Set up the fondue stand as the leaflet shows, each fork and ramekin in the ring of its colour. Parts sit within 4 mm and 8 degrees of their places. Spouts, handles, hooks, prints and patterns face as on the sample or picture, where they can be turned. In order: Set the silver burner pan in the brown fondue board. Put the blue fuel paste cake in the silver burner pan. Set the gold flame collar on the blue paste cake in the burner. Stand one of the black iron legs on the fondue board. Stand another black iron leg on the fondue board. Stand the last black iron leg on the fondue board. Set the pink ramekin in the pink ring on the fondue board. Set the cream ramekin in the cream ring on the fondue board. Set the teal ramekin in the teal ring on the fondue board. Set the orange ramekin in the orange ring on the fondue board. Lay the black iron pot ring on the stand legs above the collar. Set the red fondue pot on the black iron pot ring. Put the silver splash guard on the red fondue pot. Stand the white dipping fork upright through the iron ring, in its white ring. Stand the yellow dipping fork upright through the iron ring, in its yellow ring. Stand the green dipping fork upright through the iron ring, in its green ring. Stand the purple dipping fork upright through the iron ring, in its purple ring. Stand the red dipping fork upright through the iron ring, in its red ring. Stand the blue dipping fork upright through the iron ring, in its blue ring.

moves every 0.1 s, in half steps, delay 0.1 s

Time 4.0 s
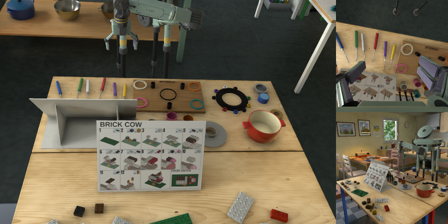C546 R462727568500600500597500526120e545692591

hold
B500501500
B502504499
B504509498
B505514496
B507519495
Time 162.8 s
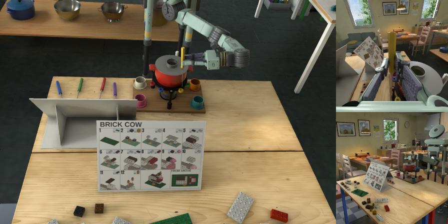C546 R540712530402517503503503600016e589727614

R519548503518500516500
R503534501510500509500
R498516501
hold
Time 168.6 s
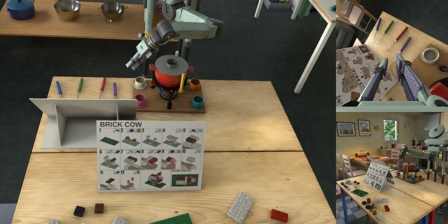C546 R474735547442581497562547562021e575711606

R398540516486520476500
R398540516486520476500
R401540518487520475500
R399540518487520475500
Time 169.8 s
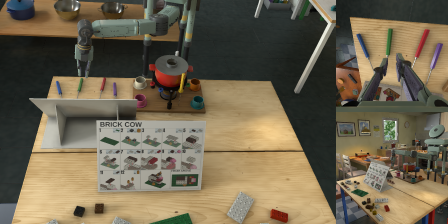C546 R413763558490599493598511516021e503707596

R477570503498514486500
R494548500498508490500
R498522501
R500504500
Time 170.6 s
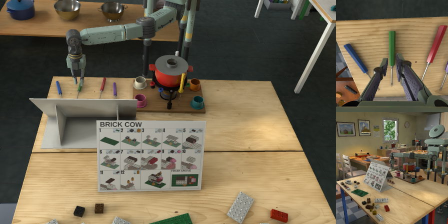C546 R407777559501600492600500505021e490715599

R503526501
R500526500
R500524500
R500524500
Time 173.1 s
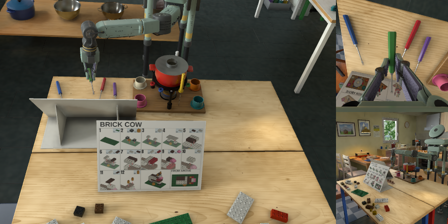C546 R427759550495599491594508532015e511704595

R595448473504476514500
R594448476506476515500e595474510
R597448477507474517500
R596448481507476517500
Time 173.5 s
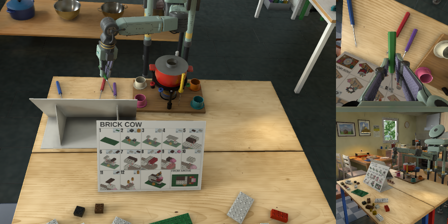C546 R447748544486599492586516549015e532698595

R597448483508476518500
R595448484508476520500
R596448486509476522500
R597448488510476524500
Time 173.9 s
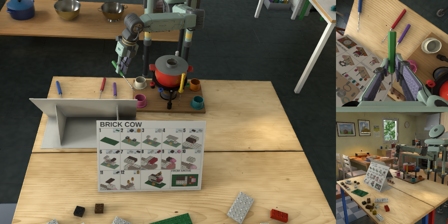C546 R467737540474596493573524564015e552696599

R598448490511478526500
R596448490513478527500
R594448491513478527500
R593448494514480529500
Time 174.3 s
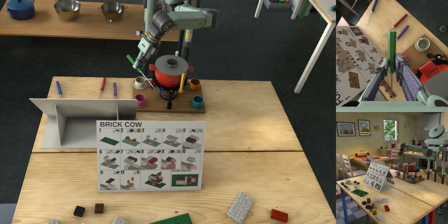C546 R487726538458591495556531577015e569698606

R595448495517480530500
R592450498517482530500
R589452500517484530500
R589452500518484532500
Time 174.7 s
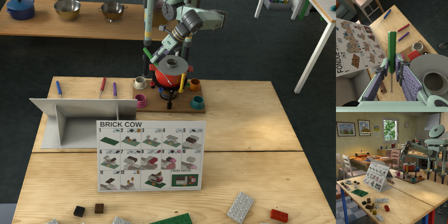C546 R506715537440580497538531587015e581702612

R586454503519486531500
R583454506519486531500e529512523
R581454512519488531500
R579458512518490532500
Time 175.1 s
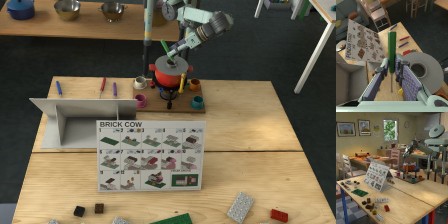C546 R524705537424565499521526594015e588705617

R578466515520490533500
R579484517520492533500
R574508517520494533500
R562536513520494533500
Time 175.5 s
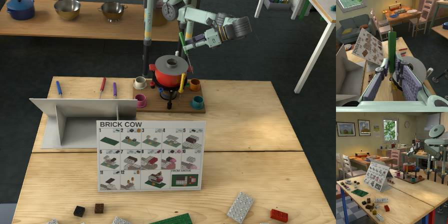C546 R541698541411546501509516598015e593710621

R545558509521494535500
R526570506520496533500
R517574504520498533500
R507568501516500528500e505576513
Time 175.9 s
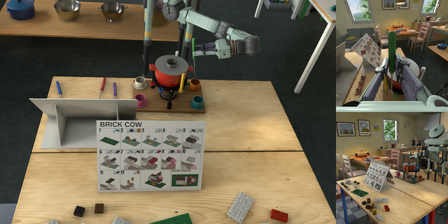C546 R551710543402521502502501600015e599731626

R503556501513500521500e502558510
R500538500507500512500e500534506
R500518500
hold
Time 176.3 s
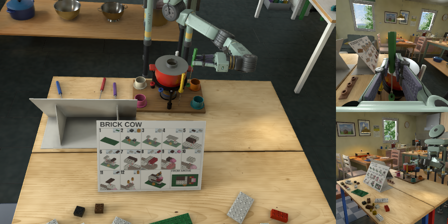C546 R552720543400507503503494600015e600739627

hold
hold
R500502500501500502500
R500504500
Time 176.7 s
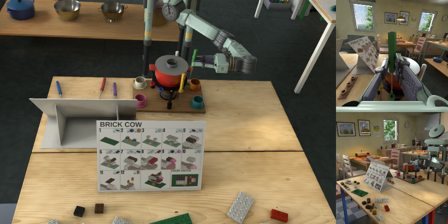C546 R552721543400507503503494600015e600740627

R500506500
R500508500
R500514500
R500518500
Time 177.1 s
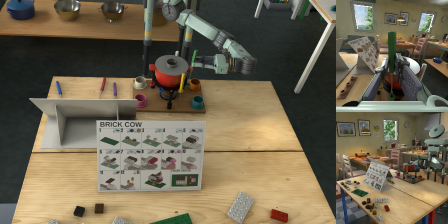C546 R552722543400506503503493600015e600741628

R501524502
R501530502
R499536503
R499542503
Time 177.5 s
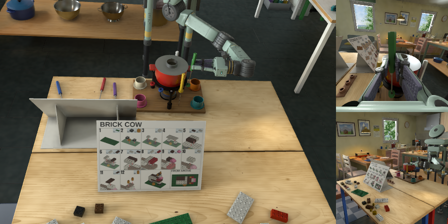C546 R552726543400506503502493600015e600743628

R499548503
R499552503502500499500
R499552503
R500548504500500500500
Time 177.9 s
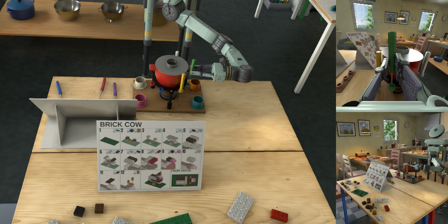C546 R552736544400506503502493600015e599749630

R500542504497500499500
R498536505495500498500
R498528505492500497500
R500524504490500498500
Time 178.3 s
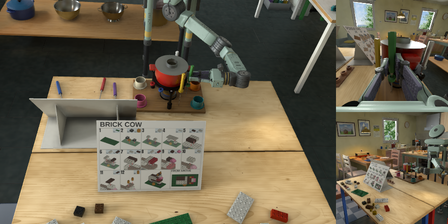C546 R552745545400507503502494600015e599754631

R501518502493500499500
R500514500
R500508500499500498500
hold
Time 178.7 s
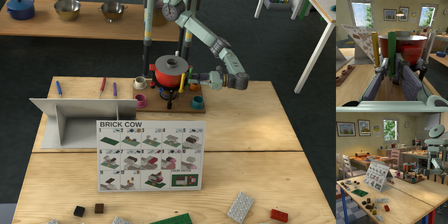C546 R552749545400508502502499600015e598756632

hold
R502500499500500500510
R502500499500500500505
hold
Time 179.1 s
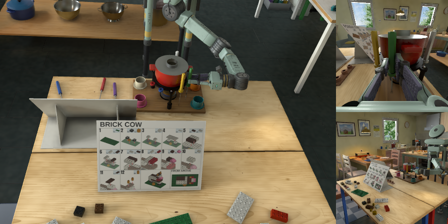C546 R552750545400508502502499600017e598756632

hold
R503498501
R518498501e504490498
R535494501e506480498
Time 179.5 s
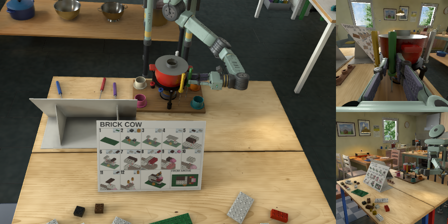C546 R552749545400508502502499600021e598756632

R547482509497500497500
R547464519493500494500
R530442535492500490500
R507426547492502490500
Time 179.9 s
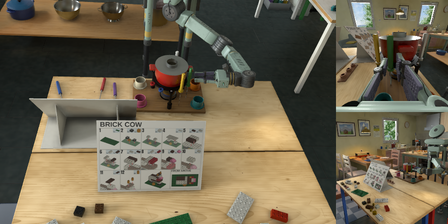C546 R560746547401510502502502600021e601751633

R493418555492502490500
R491418556490502491500
R492422553490502491500
R492424549492502492500e522462532
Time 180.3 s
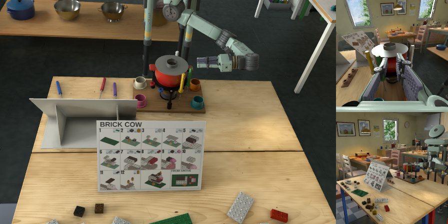C546 R560730557402518502503508600021e607746642

R494434542493502494500
R495446535494502496500
R496468521
hold
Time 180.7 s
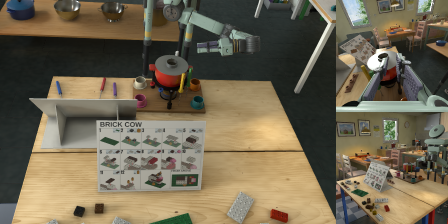C546 R559716566403523502505513599021e611739647

R501498502500500500500
hold
R500500500
B500499500
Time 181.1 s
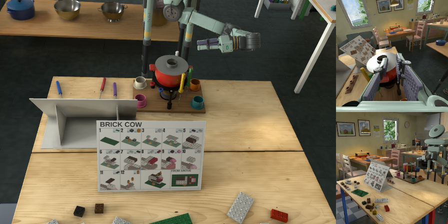C546 R559714568403523502505514599021e611739648

B500496500
B500493500
B500489500
B500486500
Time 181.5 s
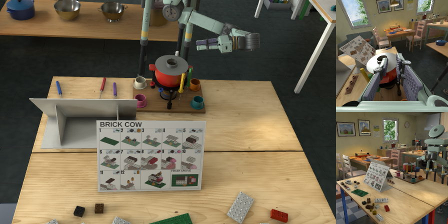C546 R557714567403523502505514599021e610739648

B500483500
B500480500
B500477500
B500475500
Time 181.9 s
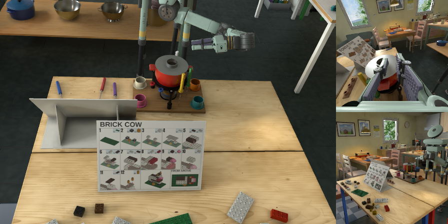C546 R551714567403523502505514599021e603739647

B500472500
B500469500
B500467500
B500465500
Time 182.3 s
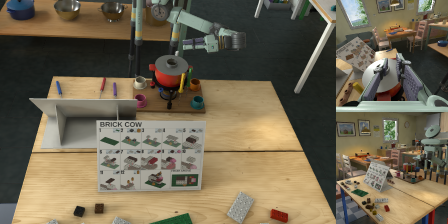C546 R540714566403523502505514599021e592739646

B500463500
B500461500
B500459500
B500457500
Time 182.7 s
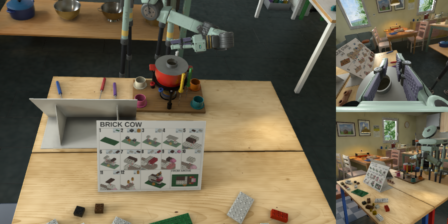C546 R524714564403523502505514599021e577739645

B500457500
B500456500
B500454500
B499453500
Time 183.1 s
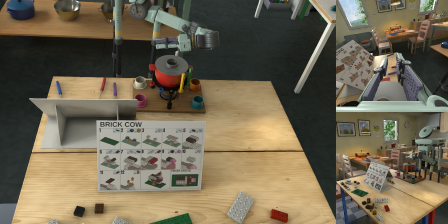C546 R507714563403523502505514599021e559739643

B499453500
B500452500
B500452499
B500453499
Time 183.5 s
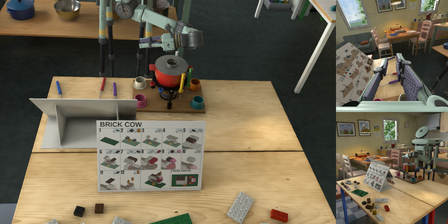C546 R484714561403523502505514599021e534739641

B500453500
B500452501
B500453500
B500455500
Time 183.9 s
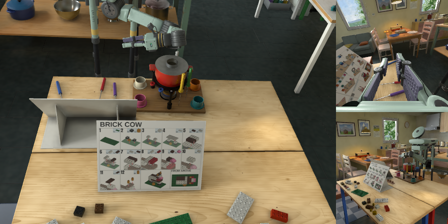C546 R464714559403523502505514599021e515739639

B500456500
B500457500
B500458500
B500459500
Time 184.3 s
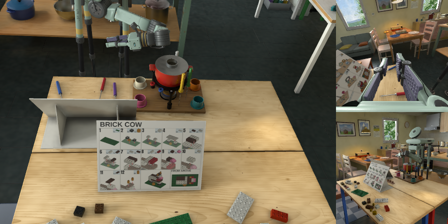C546 R449714558403523502505514599021e501739638

B500462500
B500464500
B499467500
B499469500
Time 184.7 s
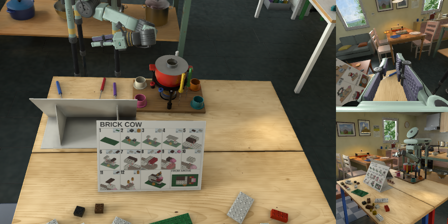C546 R433714556403523502505514599021e485739637

B500471500
B500474500
B500476500
B500479500
